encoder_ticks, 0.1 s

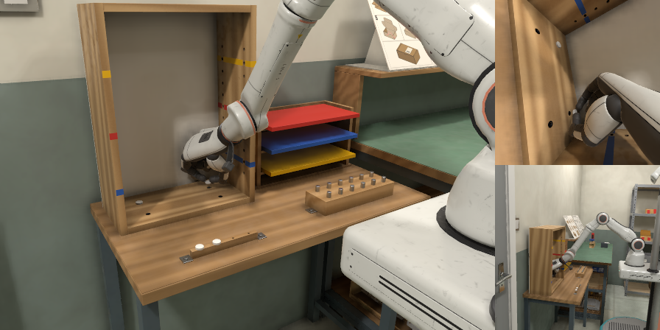R joints -8 50 97 2 -19 -34, 796 91 33, 37 -34 -86, 76 64 8, 0, tips 24 50 154, 26 81 157, 9 62 100, -14 58 89, -31 56 81. Torso joints 515. Base. Camera -181 561 480, 80 -49 -35, -52 -85 0
1958,2617,3149,2073,1827,1666,0,24,50,154,26,81,157,9,62,100,-14,58,89,-31,56,81,515,0,0,2048

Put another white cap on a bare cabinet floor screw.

1958,2626,3145,2075,1821,1667,0,24,52,154,26,79,156,9,61,100,-14,58,89,-30,56,81,515,0,0,2048
